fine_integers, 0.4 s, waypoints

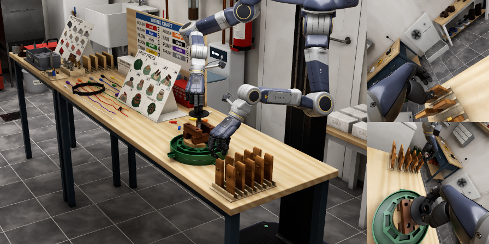R 427 -82 200, 1 -1 -100, 64 76 0, 27, tips 15 26 124, 24 68 125, 7 68 125, -10 42 56, -22 42 51. L 550 229 152, 0 -1 -100, -100 1 0, 21, tips 15 -29 124, 24 -65 125, 6 -65 125, -10 -40 66, -21 -39 60. Base. Camera 1618 1647 979, -50 -78 -37, -84 54 -1
42667,-8234,19984,10745,29421,-56,2730,1499,2579,12404,2402,6792,12493,660,6826,12458,-1050,4233,5617,-2198,4175,5075,55033,22917,15180,22115,-22288,98,2100,1496,-2866,12442,2376,-6473,12537,627,-6459,12511,-967,-4029,6626,-2150,-3916,5982,0,0,0

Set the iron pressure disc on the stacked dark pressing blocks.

42615,-8184,17601,10724,29359,-77,1278,1799,4480,11904,2251,5755,12210,633,5995,12176,-1072,4255,5604,-2124,4092,5139,55021,22947,15182,22112,-22284,106,2064,1499,-2891,12405,2381,-6487,12541,626,-6479,12518,-967,-4025,6679,-2128,-3918,6018,4,6,1
